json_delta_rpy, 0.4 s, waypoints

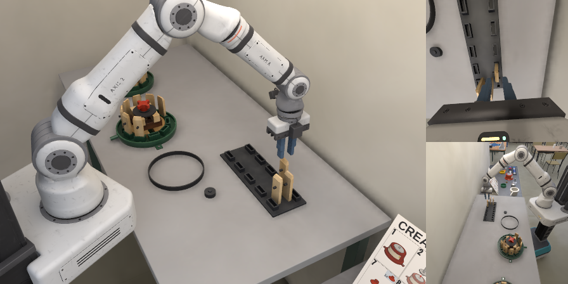R 561 -302 133, 0 0 -100, 91 -41 0, 23. Base. Camera -313 -759 896, 62 51 -60, 62 -78 -2

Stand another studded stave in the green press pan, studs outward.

{"arm": {"position": {"x": -0.8, "y": 1.7, "z": -37.6}, "rotation": {"roll": -0.1, "pitch": -0.1, "yaw": 0.1}}, "base": {"forward": 0.2, "left": 0.0, "turn_left": 0.0}}
